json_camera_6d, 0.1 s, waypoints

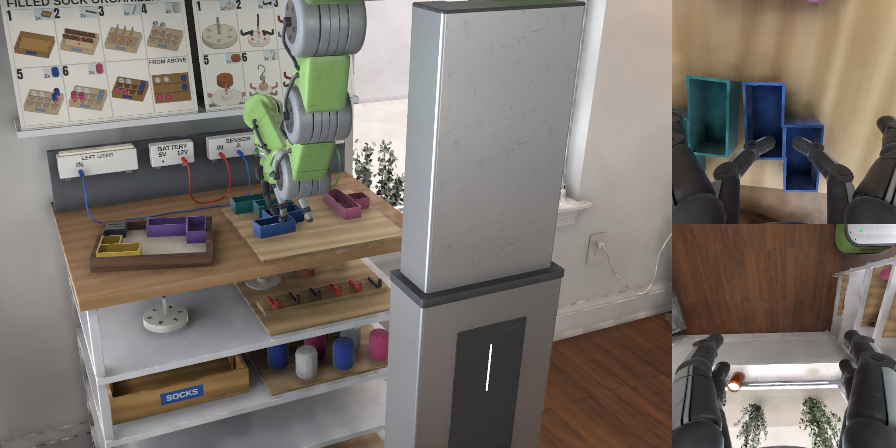R 536 -296 2058, -1 92 40, -91 15 -37, 126, tips 18 -74 147, 18 74 147, -18 74 147, -18 -74 147. L -124 -30 1842, 15 87 47, 49 35 -80, 126, tips 18 98 131, 18 -104 128, -18 -18 146, -18 18 146. Base. Camera 1591, 1 -92 -40
{"right": {"position": [0.536, -0.296, 2.058], "rotation": [0.405, 0.365, -0.838, -0.914, 0.152, -0.375], "gripper": 0.126, "thumb": [0.018, -0.074, 0.147], "index": [0.018, 0.074, 0.147], "middle": [-0.018, 0.074, 0.147], "ring": [-0.018, -0.074, 0.147]}, "left": {"position": [-0.124, -0.030, 1.842], "rotation": [0.858, -0.350, 0.377, 0.492, 0.347, -0.798], "gripper": 0.126, "thumb": [0.018, 0.098, 0.131], "index": [0.018, -0.104, 0.128], "middle": [-0.018, -0.018, 0.146], "ring": [-0.018, 0.018, 0.146]}, "base": [0.000, 0.000, 0.000]}

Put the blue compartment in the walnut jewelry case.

{"right": {"position": [0.536, -0.296, 2.058], "rotation": [0.405, 0.366, -0.838, -0.914, 0.153, -0.375], "gripper": 0.126, "thumb": [0.018, -0.074, 0.147], "index": [0.018, 0.074, 0.147], "middle": [-0.018, 0.074, 0.147], "ring": [-0.018, -0.074, 0.147]}, "left": {"position": [-0.123, -0.026, 1.845], "rotation": [0.860, -0.350, 0.371, 0.488, 0.353, -0.798], "gripper": 0.126, "thumb": [0.018, 0.098, 0.131], "index": [0.018, -0.104, 0.128], "middle": [-0.018, -0.018, 0.146], "ring": [-0.018, 0.018, 0.146]}, "base": [0.001, 0.000, 0.000]}
